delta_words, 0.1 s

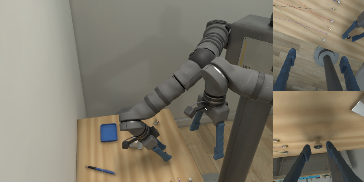R 110 804 751, 55 82 16, -28 0 96, 44. L 224 598 609, 0 100 0, -37 0 93, 124. Camera 1648, 0 55 84, 100 1 0

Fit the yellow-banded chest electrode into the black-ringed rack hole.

R down 1 tipaway 0 close 31
